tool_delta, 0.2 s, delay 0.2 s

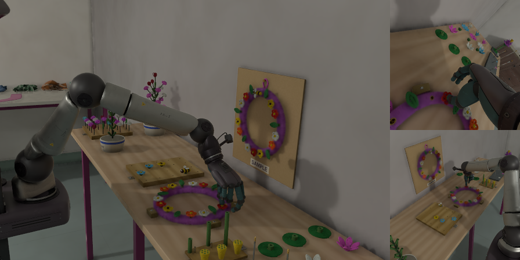R 120 506 1011, 0 100 2, 71 2 -71, 37, tips 15 21 124, 24 72 126, 6 73 125, -10 41 66, -21 39 60. Base. Camera 557, 1 26 96, 100 -3 0

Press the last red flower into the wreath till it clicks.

R503487477498499497499t502501501i500501500m500501500r500500500l500500500 B500500500
